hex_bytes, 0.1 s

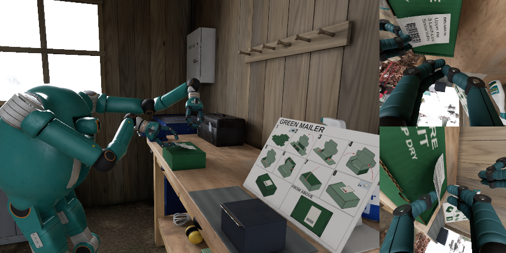R -74 256 1170, 91 41 -8, 41 -91 9, 16, tips 0 -17 145, 12 15 146, -12 16 146. L 27 185 1191, 2 85 -52, 97 11 22, 0, tips 0 6 144, 12 -4 146, -12 -3 146. Base. Camera 375, 0 16 99, 100 -1 0

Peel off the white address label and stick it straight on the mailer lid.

800800800800800800E008008008008008008008008008008697D78BD800800800FFF800800800800800800800800800800800800
